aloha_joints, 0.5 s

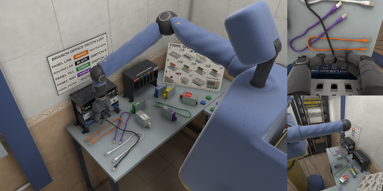R joints 96 5 -120 85 -60 6 82, 779 106 78, 2 1 -100, 2 100 1, 1, tips 0 -13 160, 15 7 158, -15 14 161. Torso joints 895. Base. Camera -125 637 1205, 54 -51 -67, -69 -73 1
[1.669, 0.088, -2.090, 1.491, -1.056, 0.112, 1.430, 0.01, 0.000, -0.013, 0.160, 0.015, 0.007, 0.158, -0.015, 0.014, 0.161, 0.895, 0.000, 0.000, 0.000]

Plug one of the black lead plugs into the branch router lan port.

[1.675, 0.089, -2.102, 1.508, -1.036, 0.062, 1.409, 0.00, 0.000, 0.002, 0.149, 0.015, 0.000, 0.154, -0.015, -0.001, 0.153, 0.895, 0.000, 0.000, -0.001]
